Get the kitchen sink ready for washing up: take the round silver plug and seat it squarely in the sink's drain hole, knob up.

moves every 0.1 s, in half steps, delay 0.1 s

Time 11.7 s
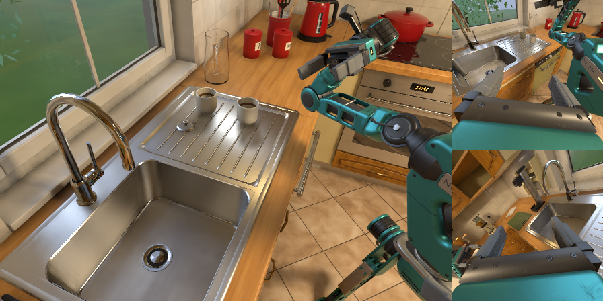C542 R548573398420519443454541579094e575626463 L576596296467532589594514530094e630640228

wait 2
R496500501
R490498500500500497500
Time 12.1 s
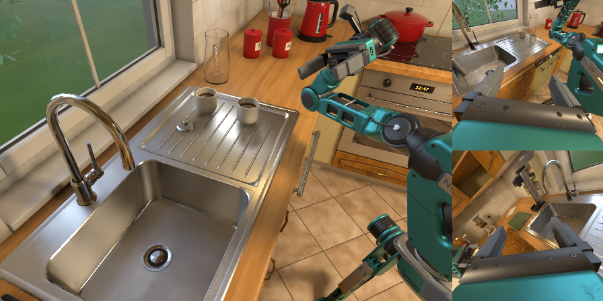C542 R548573398420519443454541579094e575626463 L576596296467532589594514530094e630640228

R483496501498498494500
R476496502498498494500e493498495
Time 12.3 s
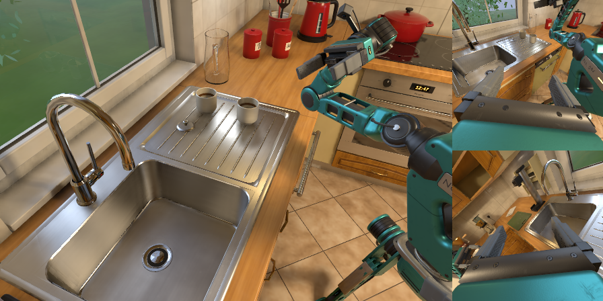C542 R546573398421521443455542578094e576625463 L576596296467532589594514530094e630640228

R468496503496500493500e489498493
R463496505497500490500e492496496
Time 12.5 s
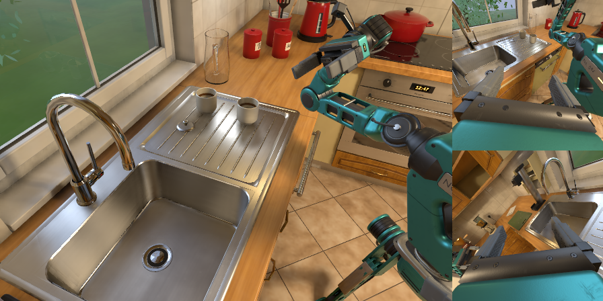C542 R543573398421522442456545578094e574625462 L576596296467532589594514530094e630639228

R455498506498500488500e492494496
R445500506498502488500e492494496
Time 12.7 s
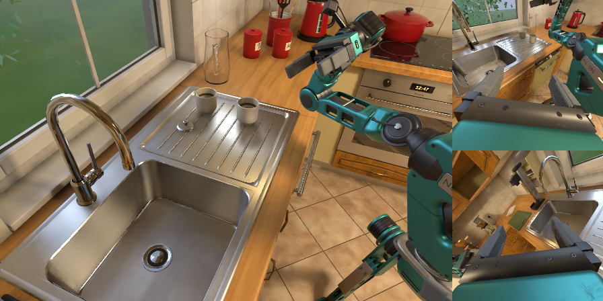C542 R539572398423525442457547577094e574625462 L576596296467532589594514530094e630640228

R438504507497502487500e491496495
R431510508497502484500e491496495
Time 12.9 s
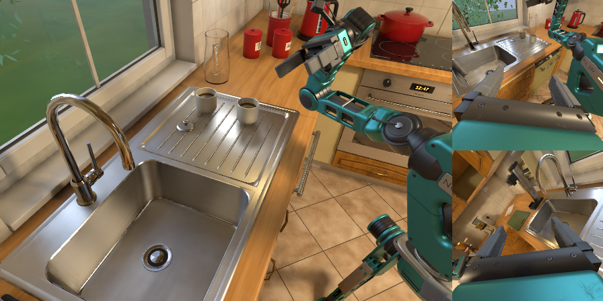C542 R531573399424529442461550577094e573624462 L576596296467532589594514530094e630640228

R424516511499504483500e491494495
R418524514499508483500e489494493
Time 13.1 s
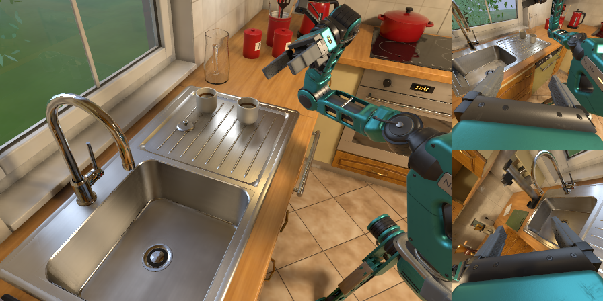C542 R523574400425534443465553577094e572623461 L576595296467532589594514530094e630639228

R412532516502510483500e491494495
R409540521503510482500e491494495
